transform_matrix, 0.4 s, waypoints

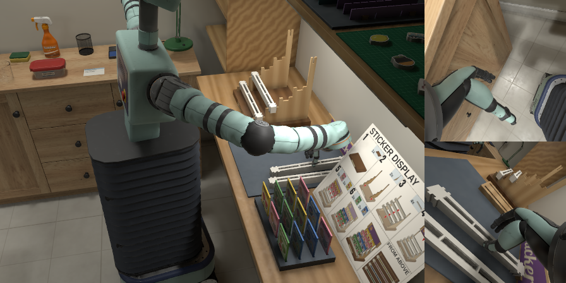R 494 -366 915, 0 0 -100, 11 99 0, 31, tips 13 18 105, 18 61 105, 3 61 106. L 68 430 752, -24 -52 -82, -34 -74 57, 81, tips 13 10 103, 18 -89 104, 3 -90 105. Base. Camera -162 -1284 1844, 24 75 -62, 95 -32 -1
right matrix: -0.994 0.107 0.000 0.494 0.107 0.994 0.002 -0.366 0.000 0.002 -1.000 0.915; gripper: 0.031; thumb: 0.013 0.018 0.105; index: 0.018 0.061 0.105; middle: 0.003 0.061 0.106
left matrix: 0.907 -0.344 -0.242 0.068 -0.420 -0.743 -0.521 0.430 -0.001 0.574 -0.819 0.752; gripper: 0.081; thumb: 0.013 0.010 0.103; index: 0.018 -0.089 0.104; middle: 0.003 -0.090 0.105
base: 0.000 0.000 0.000

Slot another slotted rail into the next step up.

right matrix: -0.994 0.107 0.000 0.494 0.107 0.994 0.002 -0.365 0.000 0.002 -1.000 0.889; index: 0.017 0.061 0.105
left matrix: 0.907 -0.344 -0.242 0.068 -0.420 -0.743 -0.521 0.430 0.000 0.574 -0.819 0.752
